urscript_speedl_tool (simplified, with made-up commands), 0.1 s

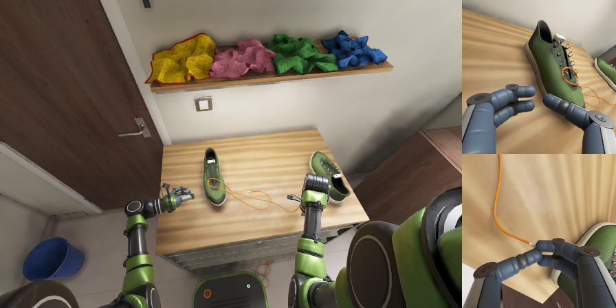R 341 850 356, 24 88 41, 22 -46 86, 0, tips 0 -4 128, 12 4 131, -12 3 130. L -193 824 402, 52 50 70, 85 -41 -33, 10, tips 0 14 130, 12 -13 130, -12 -13 130. Base. Camera 1787, 0 80 60, 100 0 0

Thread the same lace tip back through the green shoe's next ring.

right: speedl(in_tool([0.168, 0.113, 0.032, 0.09, 0.21, -1.55]), a=5)
right: rq_move(255)
right: set_thumb([0.000, 0.000, 0.000])
right: set_index([0.000, 0.000, 0.000])
right: set_middle([0.000, 0.000, 0.000])
left: speedl(in_tool([0.000, 0.000, 0.000, 0.00, 0.00, 0.00]), a=5)
left: rq_move(235)
left: set_thumb([0.000, 0.000, 0.000])
left: set_index([0.000, 0.000, 0.000])
left: set_middle([0.000, 0.000, 0.000])
set_base([0.000, 0.000, 0.00])
